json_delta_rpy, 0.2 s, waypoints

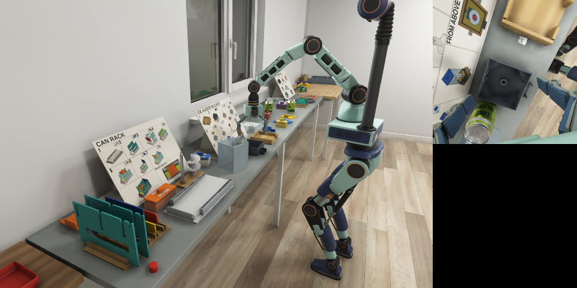R 466 326 97, 0 1 -100, -68 -73 0, 138. Base. Camera -330 1630 620, 59 -72 -35, -78 -63 -2

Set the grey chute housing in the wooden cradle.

{"arm": {"position": {"x": 0.4, "y": 5.8, "z": -12.0}, "rotation": {"roll": 0.0, "pitch": 0.0, "yaw": -16.0}}}
